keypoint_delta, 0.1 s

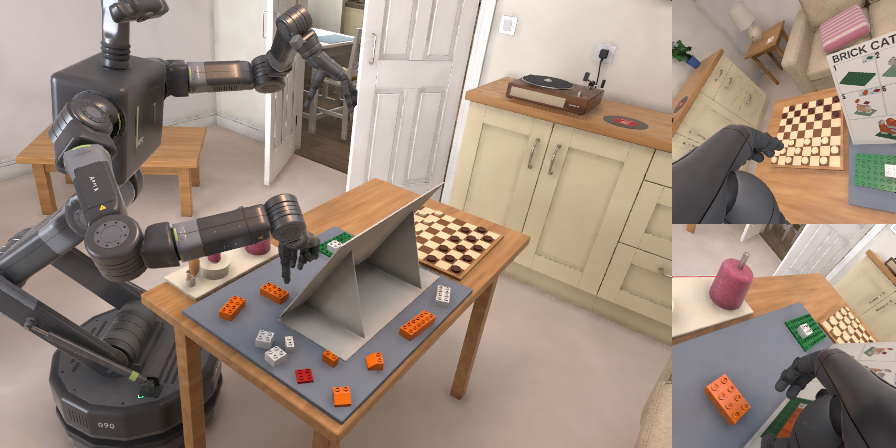R -44 676 980, 0 100 0, 27 0 96, 45, tips 15 17 124, 24 77 126, 6 77 125, -10 40 66, -22 40 60. L 16 401 1357, 0 100 0, -100 0 5, 96, tips 15 12 123, 21 -106 124, 4 -106 125, -13 -107 122, -28 -104 102. Base. Camera 785, 4 49 87, 100 -8 0

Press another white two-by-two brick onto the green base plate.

R480503447499501495500501504t500500500i500500500m500499500r500500500l500500500 L500500500 B500500500
